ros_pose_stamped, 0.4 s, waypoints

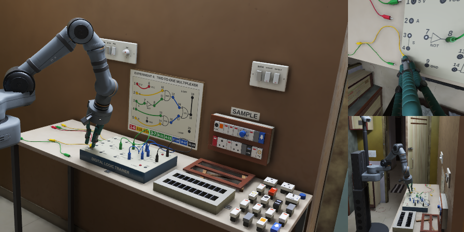R 502 -85 83, 14 37 -92, 71 -68 -17, 21. Base. Camera -688 -1132 682, 84 46 -28, 49 -87 7
pose: {position: {x: 0.5024, y: -0.0846, z: 0.0826}, orientation: {x: -0.907, y: -0.368, z: -0.138, w: 0.149}}
gripper: {position: 0.0213}
base: {forward: 0.0000, left: 0.0000, turn_left: 0.000}

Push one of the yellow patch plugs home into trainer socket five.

pose: {position: {x: 0.5044, y: -0.0776, z: 0.0903}, orientation: {x: -0.932, y: -0.353, z: -0.055, w: 0.058}}
